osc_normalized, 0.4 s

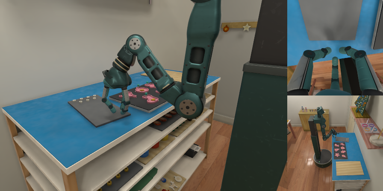R 324 111 840, 0 0 -100, -64 -77 0, 25, tips 0 -21 153, 19 11 153, -18 10 153. Base. Camera -139 509 1115, 61 -71 -34, -76 -65 -1

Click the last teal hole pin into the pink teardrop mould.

[-0.013, 0.009, -0.086, 0.001, 0.002, 0.005, 0.65, 0.000, 0.000, 0.000, 0.000, 0.000, 0.000, 0.000, 0.000, 0.000, 0.000, 0.000, 0.000]
